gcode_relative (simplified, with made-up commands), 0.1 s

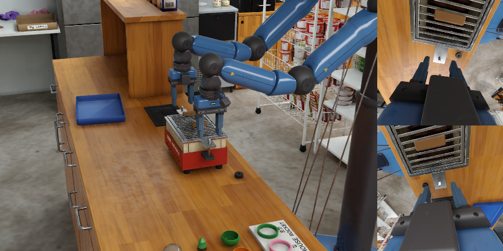R 671 -90 166, 0 0 -100, 100 0 0, 52. L 671 204 166, 0 0 -100, -100 0 0, 52. Base. Camera 1186 1593 839, -28 -87 -40, -95 31 0

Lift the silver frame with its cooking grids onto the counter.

T1 G91 G1 X0.4 Y-0.5 Z-7.9
T2 G91 G1 X0.1 Y0.5 Z-8.0
